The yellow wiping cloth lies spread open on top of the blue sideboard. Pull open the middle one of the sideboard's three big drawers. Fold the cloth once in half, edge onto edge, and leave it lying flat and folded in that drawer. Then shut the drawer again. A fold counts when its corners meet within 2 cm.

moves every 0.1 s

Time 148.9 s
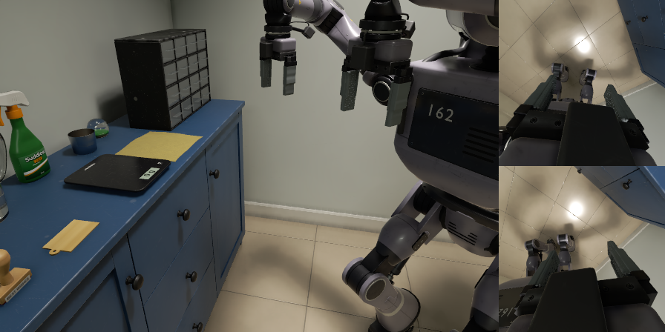C527 R519555478500600500450500587094e563512534 L555546398499600500450499586094e616505361

hold
hold
R500500500499501500500
R500501499498504500500
R499502499497506500500
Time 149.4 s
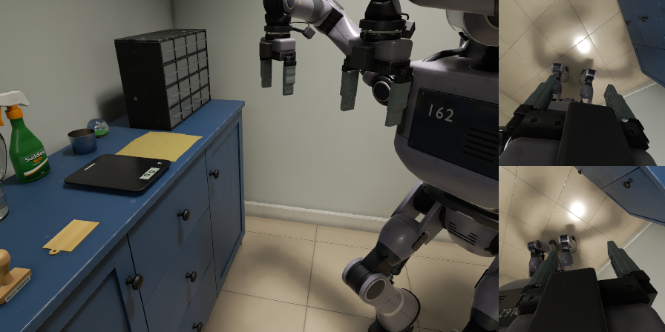C527 R519555478500600498453502588094e563512534 L555546398499600500450499586094e616505361

R499503499495509499500e503501504
R498504499494511499500
R498504498493514499500
R498505497491516498500e505504508
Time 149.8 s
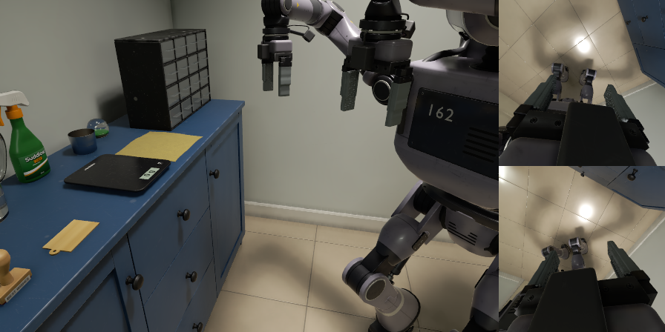C527 R518557477501599489470511595094e564514537 L555546398499600500450499586094e616505361

R498505497490518497500e506504508
R497504496489521496500e506506509
R496505495487524494500e506508510
R495505494486526493500e506509511
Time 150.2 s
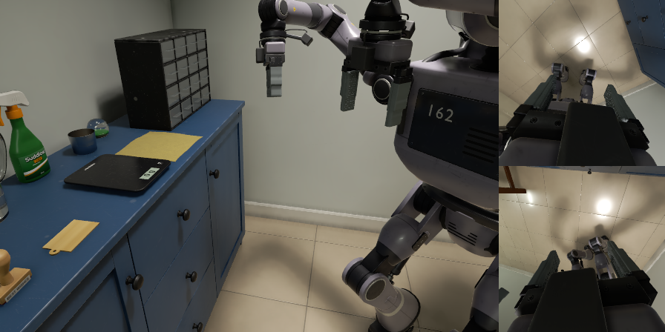C527 R517559475501596471502529596094e567516541 L555546398499600500449499586094e616505361

R494505493485527492500e506510512
R493504492484529490500e506512513
R493503492483530487500e506513512
R492503490481532485500e506515513
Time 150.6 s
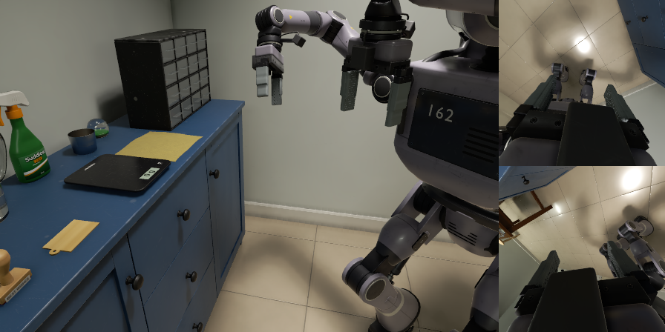C527 R514561472498586449547546575094e569521546 L555547398499600500450499586094e616505361

R491502490480533483500e506516513
R489501490479533480500
R488500489478533476500
R486499488476533473500e502520510
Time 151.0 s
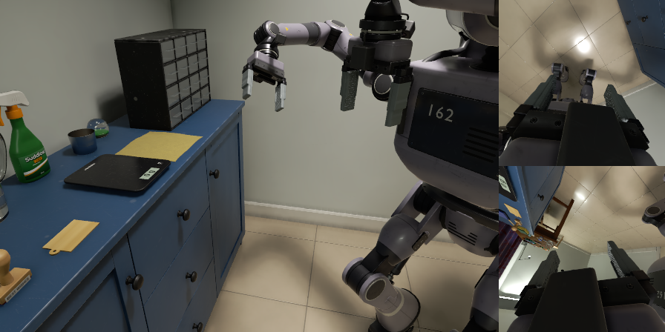C527 R509561467491567427587540527094e571528551 L555546398499600500450499586094e616505361

R485499489475533471500e502522510
R484499490475532468500e500522508
R483500490474531465500e499521506
R482501489473530462500e498521505
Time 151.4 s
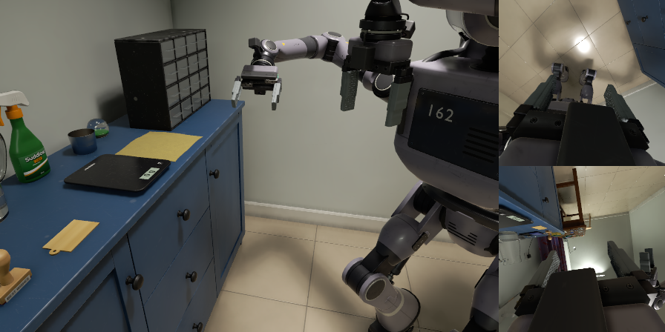C527 R502561463479543412597494475094e571537554 L555547398499600500449499586094e616505361

R481502490472528460500e497521504
R481503490472526458500e494522502
R481506490471525457500e493521500
R481509490471523457500e493518499
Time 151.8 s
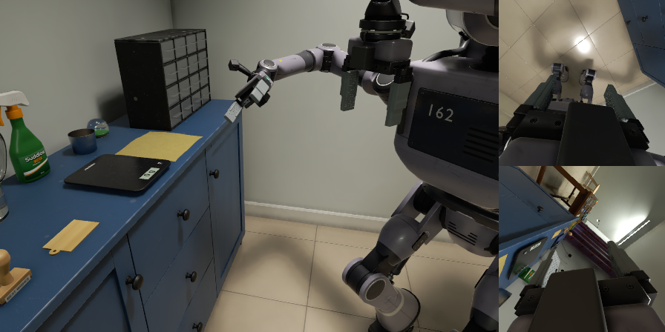C527 R494563458464522409558429460094e569546555 L555546398499600500450499586094e616505361

R482513490471521455500e491519498
R483515490472520454500e489518496
R485518488472519454500e488515495
R487522488473518455500e487513493
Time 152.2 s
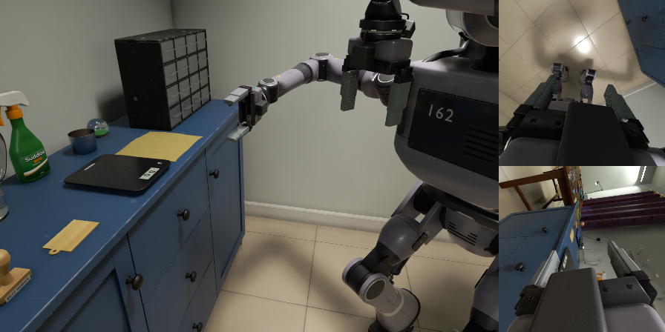C527 R487570453449513415490401491094e565553553 L555546398499600500450499586094e616505361

R489525488474517456500
R492527488475517457500
R494529488476518458500e486512491
R497530489478518460500e486505489 Le500499499
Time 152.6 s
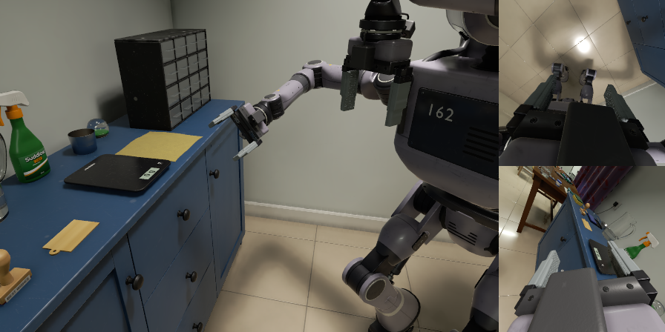C527 R484581449439518423442423528094e559559550 L555546398499600500450499586094e616505361

R500531489479518461500e485502489
R502534490479519460500e485501488
R504536493482519463500e485500488
R505533497485519468500e487498489
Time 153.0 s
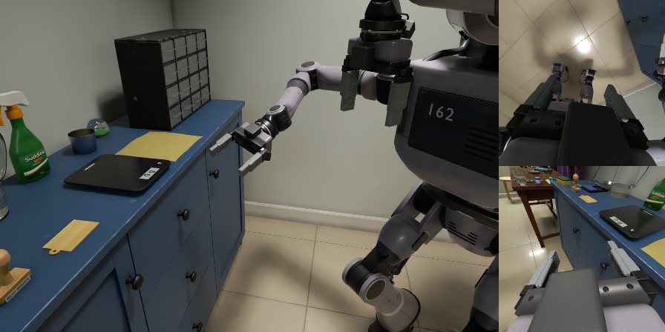C527 R485594445433532433426474562094e553559545 L555546398499600500450499586094e616505361

R507531498486520470500e487497488
R508529501488521473500e488497488
R509528504490521476500e489495490
R509526507492520478500e490494490
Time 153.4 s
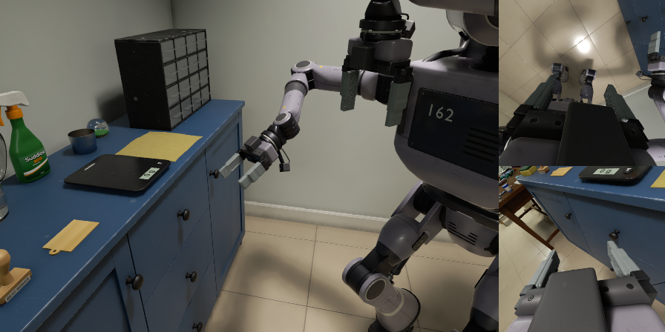C527 R488608446430550449450517585094e548558540 L555546398499600500450499586094e616505361

R508523509493520481500e491493490
R508521510494520484500e492493490 Le500499499
R508519512495520486500e493492491 Le500501499
R507516513496519488500e494492492
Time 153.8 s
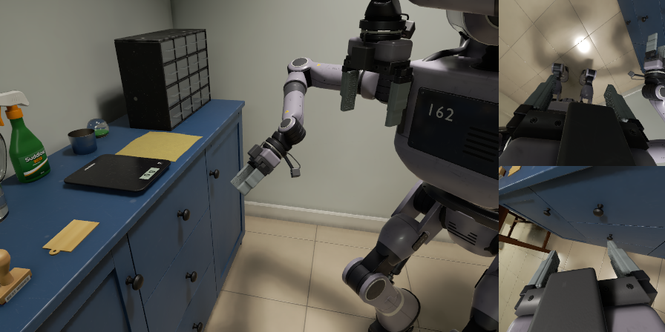C527 R492616451430563465483533593094e545555536 L555547398499600500450499586094e616505361

R506513514496517491500e496493494
R505511514497516493500e496492495
R505509514498515493500e496493493
R504506513499513495500e497492496
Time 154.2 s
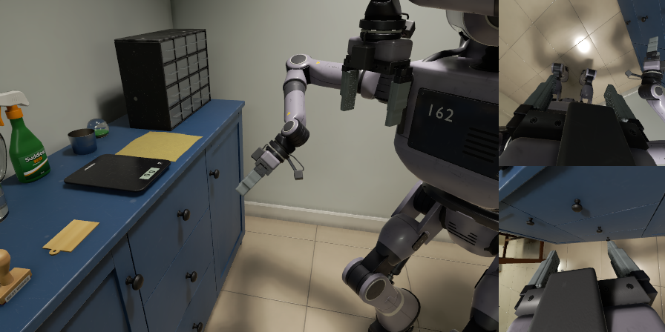C527 R494620456430568477505537593094e543552533 L555546398499600500450499586094e616505361

R504506512499511496500e498494497
R503505510499510497500e498497497
R502503508500508498500e498497497
R501502507500506499500e498496496
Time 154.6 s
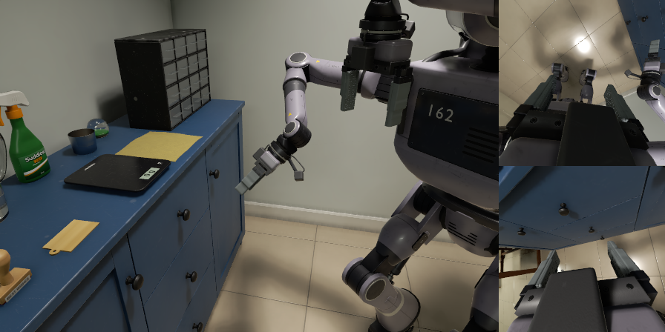C527 R495622461431571487522537590094e542550532 L555546398499600500450499586094e616505361

R501501504
R500501502500501500500
hold
R500500500
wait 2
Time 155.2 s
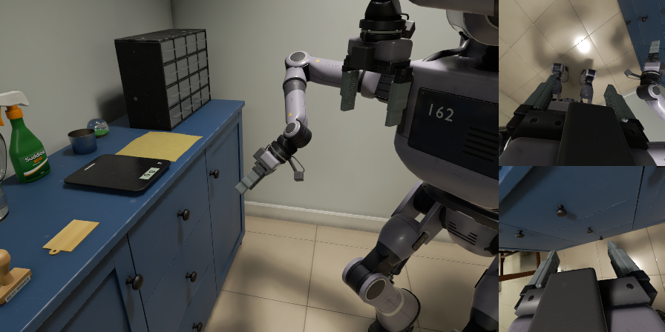C527 R495622461430571489523537590094e542549531 L555546398499600500450499586094e616505361

R500502500 L500502500
R500507500e500507500 L500507500e501507501
R500515500e500515500 L500515500e501516501
R500522500e500522500 L500522500e500522500
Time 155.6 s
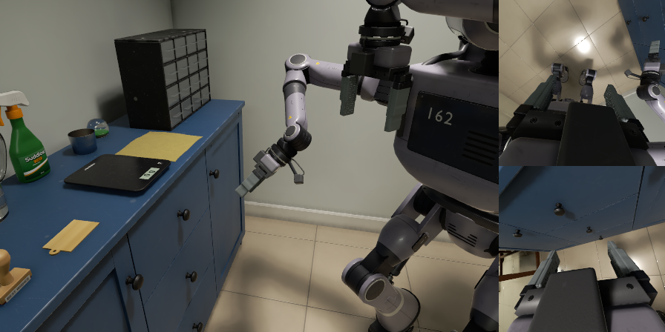C527 R495625462430571489523537590094e542552531 L555550398499600500449499586094e616508361

R500527500e499524498 L500527500e500523498
R500526500e499523498 L500526500e500523498
R500522500e500522500 L500522500e500521500
R500520500e500522500 L500521500e500521500
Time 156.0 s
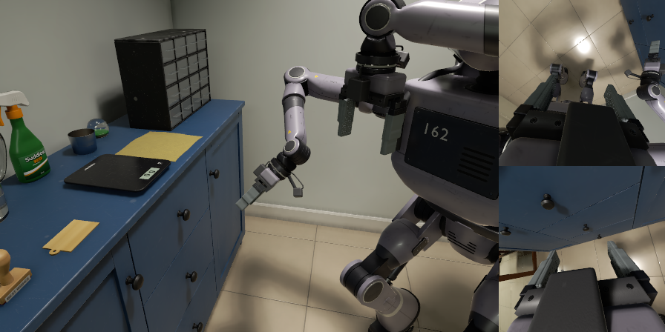C527 R495636461430571489523537590094e541562531 L555561398499600500449499586094e616518361

R500521500e500521500 L500521500e500521500
R500521500e500521500 L500521500e500522500
R500521500e500521500 L500521500e500522500
R500519500e501521501 L500519500e500521501
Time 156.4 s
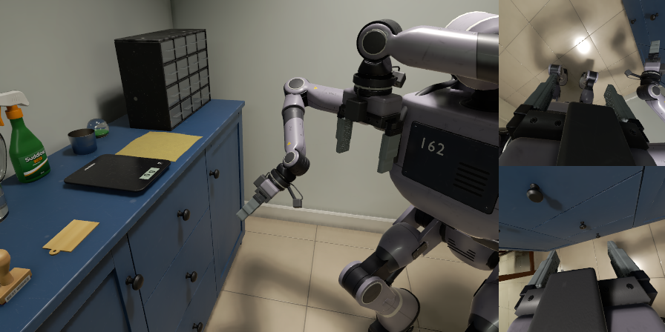C527 R495645462430571489523537590094e541571531 L555570398499600500449499586094e616527361

R500513500e502518502 L500513500e500518503
R500505500
hold
hold
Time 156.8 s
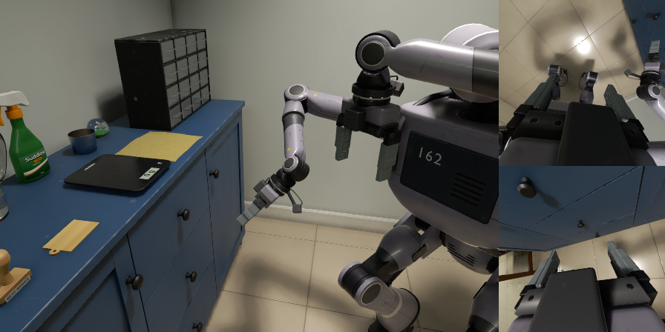C527 R495648461430571489523537590094e542576531 L555573398499600500449499586094e616532361

hold
hold
R491511498500501500476e496507496
R482522495e492516490
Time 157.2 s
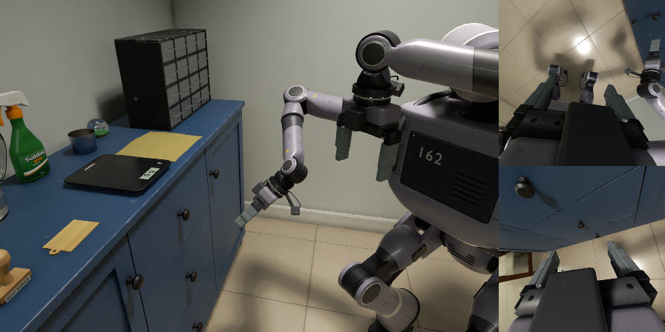C527 R493651461430571489524537590094e541577531 L555573398499600500450499586094e616531361

R475532493e491523486 Le500500500
R472535492e490523482
R470539492
R469538491
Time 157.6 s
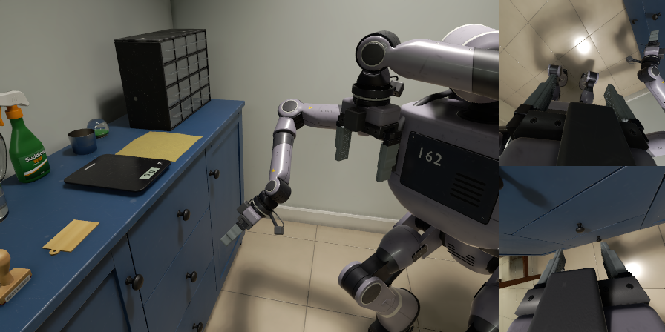C527 R482665458430571489524537590070e536586523 L555573398499600500449499586094e616532361

R469538491
R470537491
R474533492
R481524495e496513478
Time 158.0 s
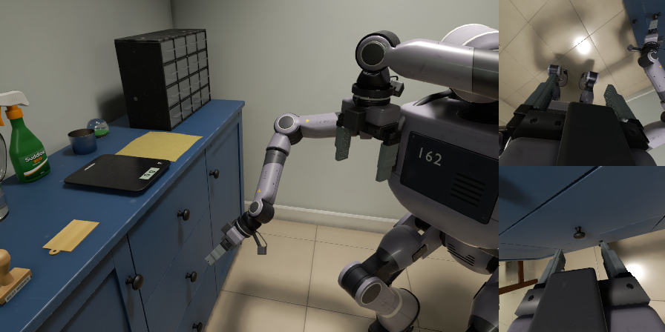C527 R469681454430571489524537590070e533595511 L555573398499600500450499586094e616532361

R489513497
hold
hold
hold
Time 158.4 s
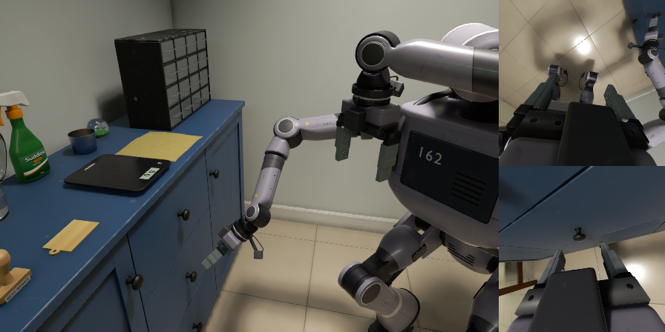C527 R467683454430571489524537590070e532596507 L555573398499600500450499586094e616531361

R489511497
R477522494
R473528492
R473526493
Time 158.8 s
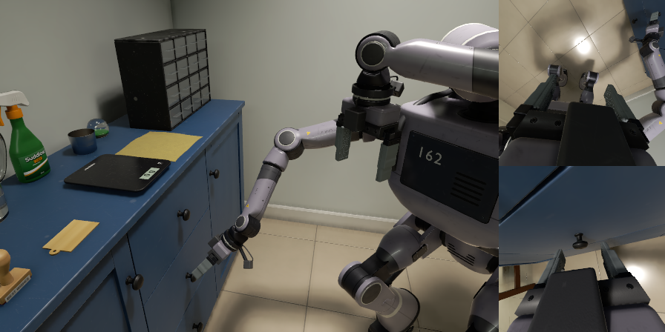C527 R459692452430571489524537590070e532603499 L555573398499600500450499586094e616531361

R477523495
R482518497
R490510498
hold
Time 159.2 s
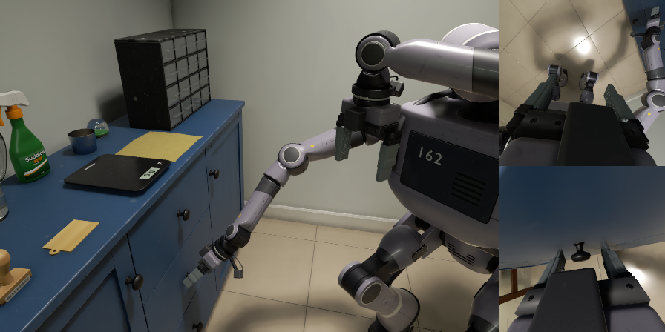C527 R452699450430571489524537590070e534611488 L555573398499600500450499586094e616531361

hold
R500500500500500500460
R500500500500500500460
R500500500500500500460
hold
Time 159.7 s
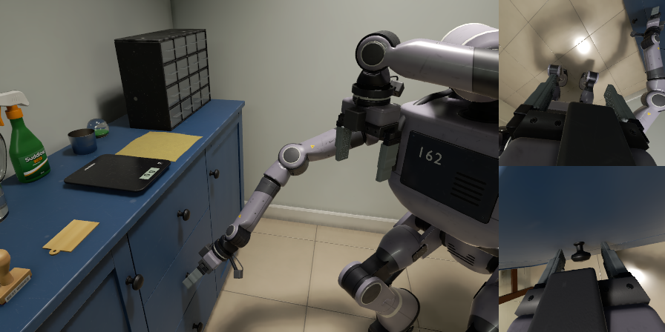C527 R452699450430571489524537590055e534611488 L555573398499600500450499586094e616531361

hold
R500500500500500500460
hold
hold
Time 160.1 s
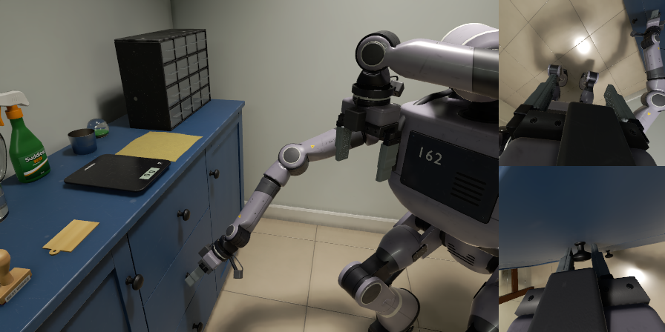C527 R452698450430571489523538590034e534611487 L555573398499600500450499586094e616531361

hold
hold
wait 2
R511501499
R523501496e496491514
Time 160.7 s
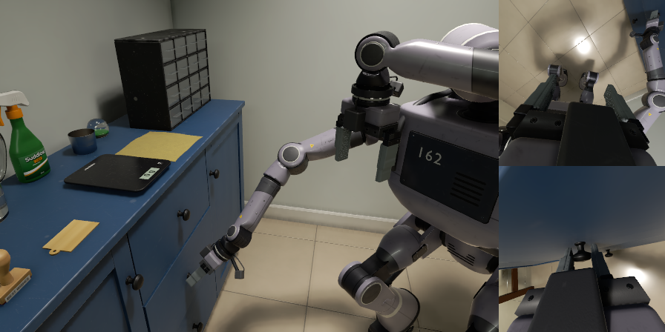C527 R454698449430570489523538590034e534611488 L555573398500600500450499586094e616531361

R537500492
R545500490
R548500489
R549500489e503503516
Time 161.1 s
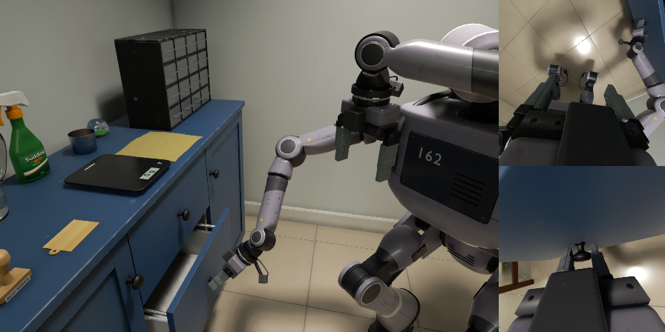C527 R471698445430570489523538590034e533608496 L555573398500600500450499586094e616532361

R551500488
R552500488
R552500488
R552500488e502506496
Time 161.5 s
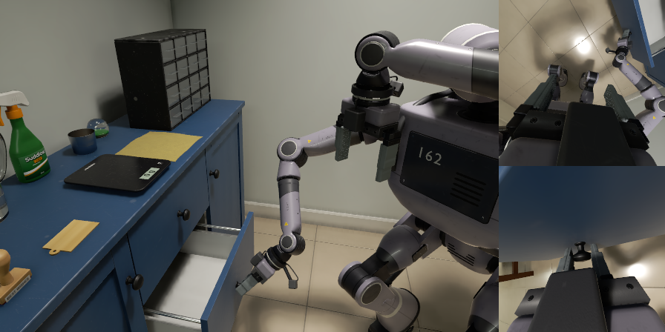C527 R492698439430570488523538590034e535611500 L555573398500600500450499586094e616532361

R552500487e504510496
R551500487e508517497
R549501488e508517494
R545501489 L500500500
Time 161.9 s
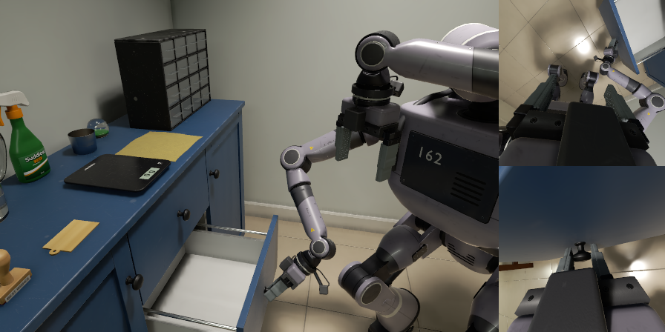C527 R516698433429570489523538590034e538617497 L555573398499600500450499586094e616531361

R536501491
R526501494
R514501497
hold
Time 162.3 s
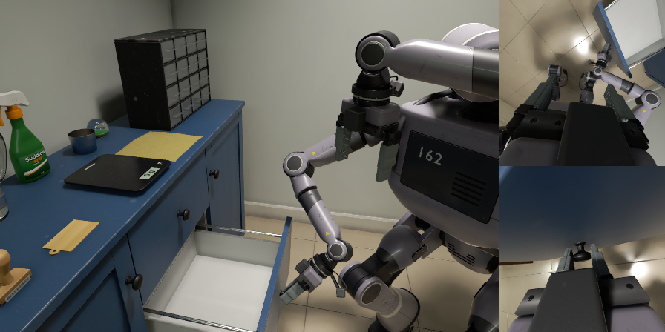C527 R525698431429570488523538590034e540621494 L555573398499600500450499586094e616531361

hold
R500501500500500498524
hold
hold
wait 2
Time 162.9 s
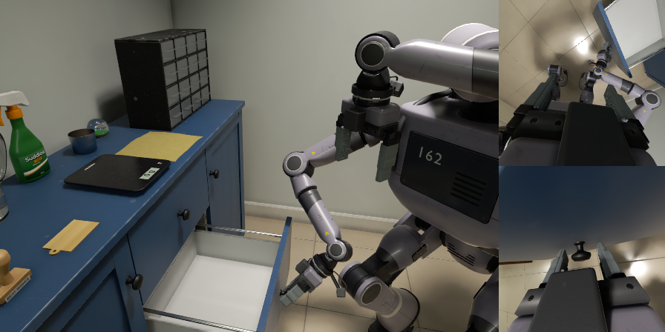C527 R525699431430571488523538590058e540621494 L555573398499600500450499586094e616532361

hold
R501497499501500499500
R506485499504499496500
R511472498508498493500e490482497
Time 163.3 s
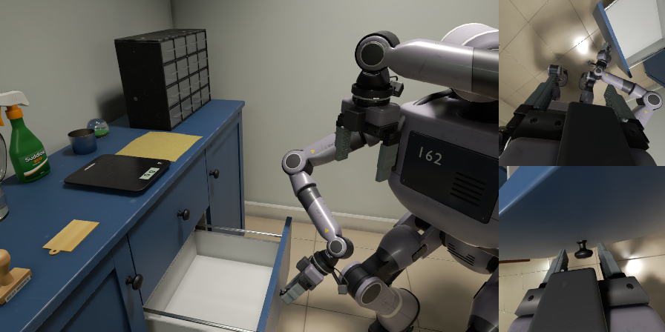C527 R526694431433574491524533591058e539620494 L555573398499600500450499586094e616532361

R510463500510498489500e486474498
R506458502512498486500
R501456504512498485500
R498456506512498485532
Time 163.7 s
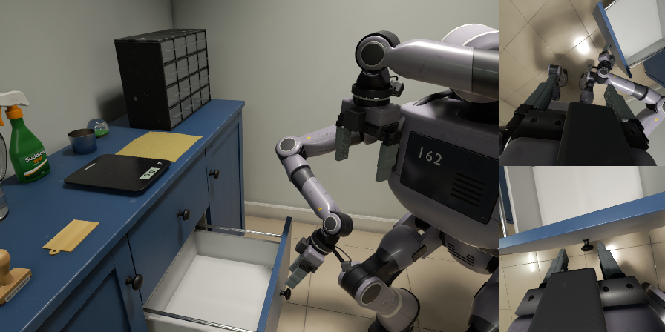C527 R528677432449586502526513596058e533608495 L555573398499600500450499586094e616532362

R493455510512495487500e491467508
R489454514512492490500e493467511
R482455519511488493500e496468519
R478458523509485496500e500472526
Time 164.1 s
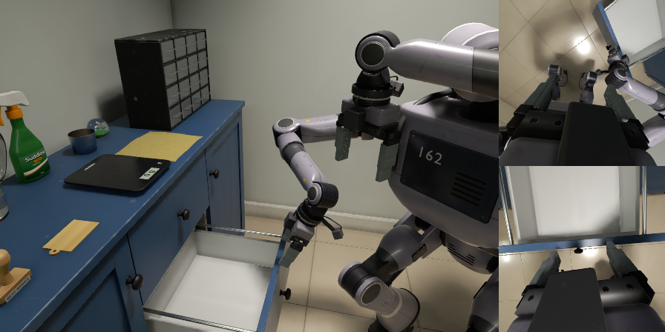C527 R523658438460591511513494599090e531595501 L555573398499600500450499586094e616531361

R475459524508483498500e502471530
R475461524508483499500
R474461524509483499500
R474460525509483499500
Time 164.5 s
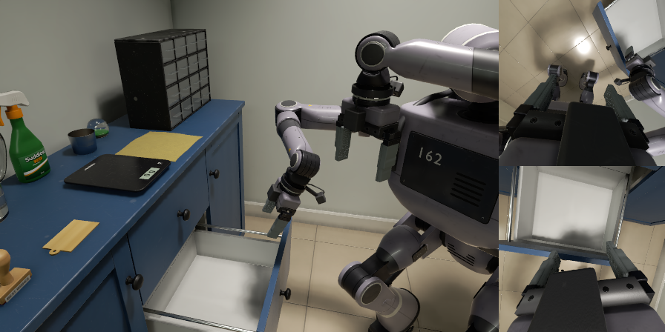C527 R513643447460591511491484598090e532584513 L555573398499600500449499586094e616532361

R474459525509483499500
R475460524508483499500
R475460524508482499500
R474460525509482499500
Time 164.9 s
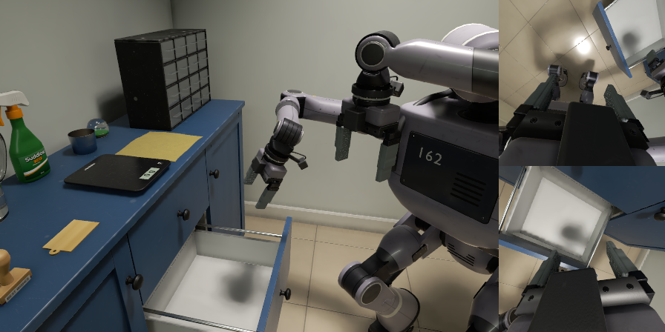C527 R501623459459590512463472589090e537578523 L555573398499600500450499586094e616532361

R474460525509483499500
R475461524508483499500e508486511
R475460524508483499500
R474459524509482500500
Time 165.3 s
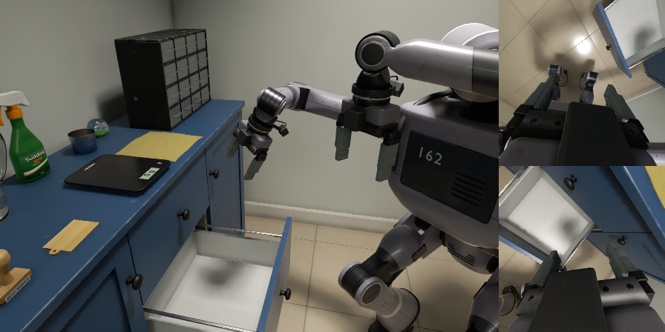C527 R490606470458590512442463573090e540572529 L555573398499600500450499586094e616532361

R474462524509482500500
R472464524509483499500
R470471523509483499500
R467477522509482499500
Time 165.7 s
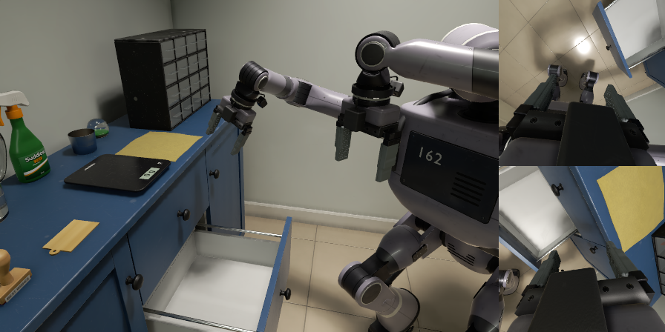C527 R478592480457589512425457551090e541569529 L555573398499600500450499586094e616532361

R464485521509483500500
R461491520509483500500
R463497518508485500500
R469500514506488500500
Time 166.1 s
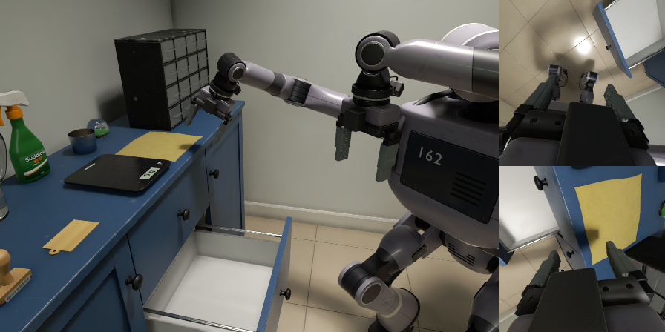C527 R463589488455589512416454528090e539567525 L555573398499600500450499586094e616532361

R481502508504493500500
hold
hold
hold
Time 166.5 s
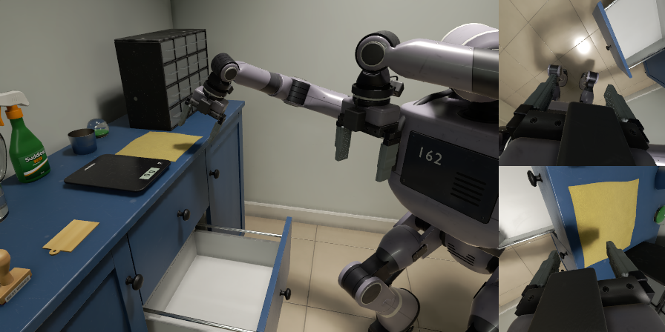C527 R460589489455588512415453523090e538567523 L555573398499600500450499586094e616532361

R496511499502499505500e503503507
R491522499503499509500e504508511
R488530499504498512500
R488531498505498513500
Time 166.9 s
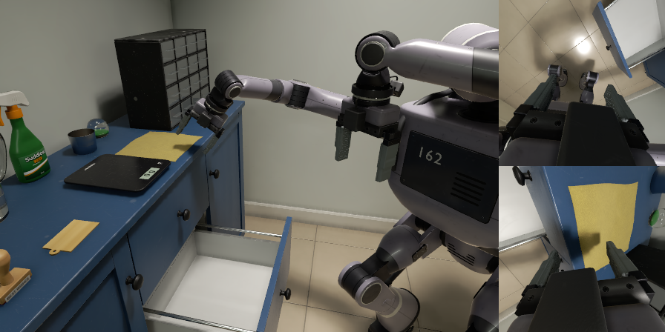C527 R456599489443581515421441518090e540570527 L555573398499600500450499586094e616531361

R491527497504498511500
R494521498503499508500
R497515499501499506500
R498514500501500504500
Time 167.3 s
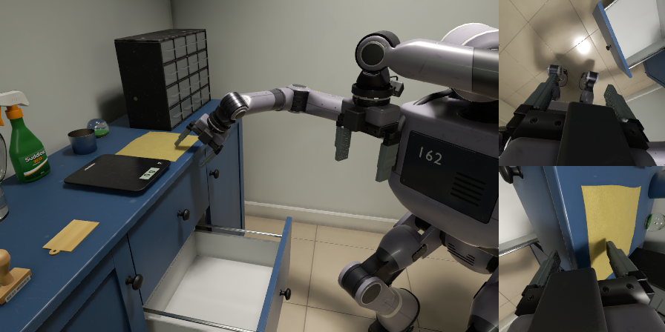C527 R454607489434573517428432515090e541575530 L555573398499600500450499586094e616531361

R499513501501500503500
R499512500501500503500
R500508500
hold
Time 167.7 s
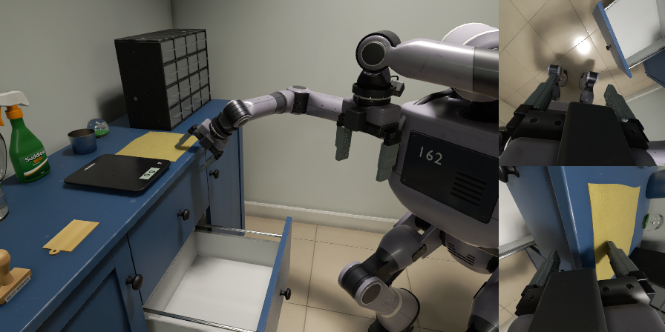C527 R453609488430569518432428514091e541576531 L555573398499600500450499586094e616531361

hold
hold
R510506498500500500500
R520506496501501504500
R524507495502501506500
